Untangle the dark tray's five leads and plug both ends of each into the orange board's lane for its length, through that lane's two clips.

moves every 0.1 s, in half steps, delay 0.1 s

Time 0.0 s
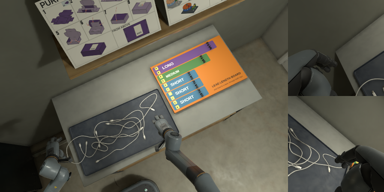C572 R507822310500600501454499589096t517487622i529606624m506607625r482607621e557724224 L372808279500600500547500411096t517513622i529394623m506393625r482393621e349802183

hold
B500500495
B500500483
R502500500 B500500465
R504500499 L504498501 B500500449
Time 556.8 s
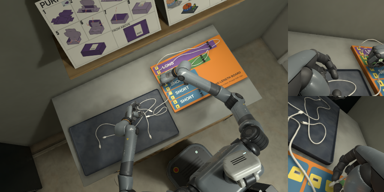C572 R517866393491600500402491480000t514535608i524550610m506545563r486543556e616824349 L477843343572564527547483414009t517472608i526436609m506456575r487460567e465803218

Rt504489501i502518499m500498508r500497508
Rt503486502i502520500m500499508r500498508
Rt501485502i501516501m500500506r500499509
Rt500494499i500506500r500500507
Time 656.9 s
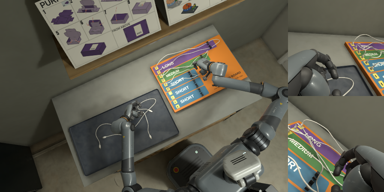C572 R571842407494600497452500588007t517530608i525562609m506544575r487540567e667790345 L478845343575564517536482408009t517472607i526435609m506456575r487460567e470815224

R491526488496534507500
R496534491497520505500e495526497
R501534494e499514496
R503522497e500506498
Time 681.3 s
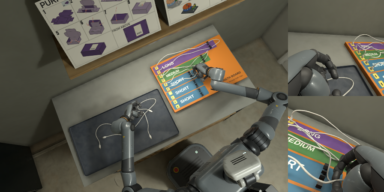C572 R570860408477597491466501594000t518538608i524551609m506544570r487540562e666802342 L478845343575564517536482408009t517472607i526435609m506456575r487460567e470815224

R500500500500500498500m500500497
R498504501504502491500m500500497r500501498
R495506505507506481500m500500497r500501498
R492508508509508471500
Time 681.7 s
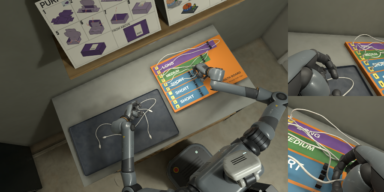C572 R570861408480598492466501594000t518538608i524551609m506544566r487541559e665802343 L478845343575564517536482408009t517472607i526435609m506456575r487460567e470815224

R490510508510510465500m500501498r500501499
R490508506509508471500
R495506503507506479500r500501499
R500504502
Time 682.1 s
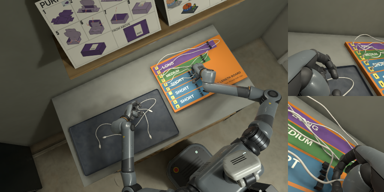C572 R568863410502600499473502596000t518538608i524551609m506545563r487542557e657807347 L477845343575564517536482408009t517472607i526435609m506456575r487460567e470815223

hold
hold
hold
R501500502501506494500
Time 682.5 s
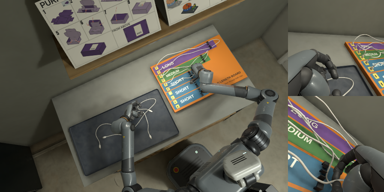C572 R569863410507600500474501597000t518538608i524551609m506545563r486542556e655807348 L478845343575564517536482408009t517472607i526435609m506456575r487460567e470815223

R503500507503514488500
R500502508504518482500
R500508508505518479500
R499512504504512474500
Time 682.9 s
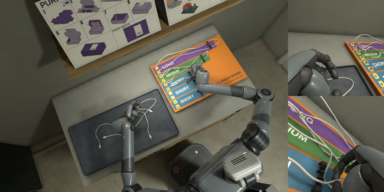C572 R569864412517599501484501599000t518538608i524551609m506545563r486542556e650809350 L478845343575564517536482408009t517472607i526435609m506456575r487460567e470815224

R498514500505504470500
R496512499504500474500
R496510499502500482500
R498506501
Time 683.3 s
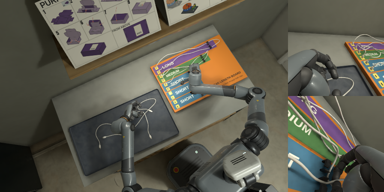C572 R569866412535594503488501599000t518538608i524551609m506545563r486542556e641812353 L477845343575564517536482408009t517472607i526435609m506456575r487460567e470815223

R499504504
R500502500
R503502495
hold
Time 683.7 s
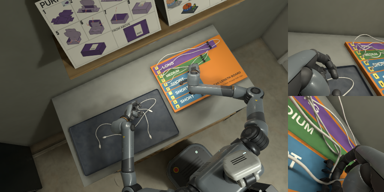C572 R569867412537593503488501599000t518538608i524551609m506545563r486542556e639812353 L478845343575564517536482408009t517472607i526435609m506456575r487460567e470815223

hold
hold
R501500494
R502500490
R505500489
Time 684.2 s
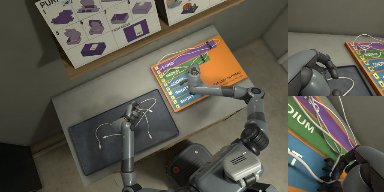C572 R570867411537593503488501599000t518538608i524551609m506545563r486542556e640812353 L478845343575564517536482408009t517472607i526435609m506456575r487460567e470815224

R505500489
R502500492t500504497i500497497m500499503r500500502e503494503
Rt500499499i501504499m500498507r500498506
R500498500t500495500i501509500m500499507r500499507
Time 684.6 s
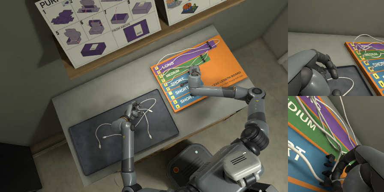C572 R570867409537593503488501599000t518538607i524551609m506545564r486542557e641812353 L478845343575564517536482408009t517472607i526435609m506456575r487460567e470815224

Rt500494501i501510501m500499508r500500507
Rt500494501i501508501m500500506r500499505
Rt499498501i500503501r500499504
Rt500499500r500499502
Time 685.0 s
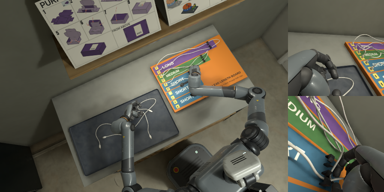C572 R570867409537593503488501599003t518533607i525560609m506543573r487541565e641812353 L478845343575564517536482408009t517472607i526435609m506456575r487460567e470815224

Rt500498500i500501500
Rt500495500i500504500
hold
Ri500503500
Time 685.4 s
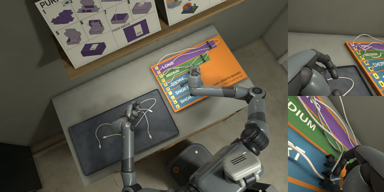C572 R570867409537593503488501599008t517529608i525563609m506543575r487540567e641812353 L478845343575564517536482408009t517472607i526435609m506456575r487460567e470815224

hold
hold
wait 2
R502482500499496506500
R504464501497494514500
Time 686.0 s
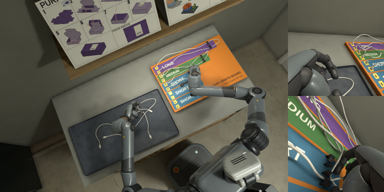C572 R570867409537593503488502599011t517527608i526565609m506543575r487540567e641812353 L477845343575564517536482408009t517472607i526435609m506456575r487460567e470815223

R504456501496494516500
R506456501496494516500t500503500i500497500
R505452505498494518500t500502499i500498499
R506446508495494521500t500502500i500498500
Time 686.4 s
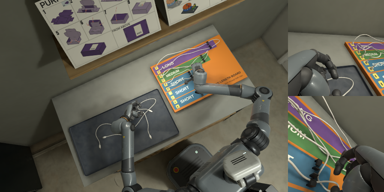C572 R571857410525597503483502598009t517528608i526564609m506543575r487540567e648807352 L478845343575564517536482408009t517472607i526435609m506456575r487460567e470815224

R508434510494492525500t500501499i500499499
R510426511495490528500t501503499i500496499m500500498r500500498e545452490
R508434508496492524500t500499500i500499500m500501500r500501500
R504450507496494518500t500501500i500498500m500500499r500500499
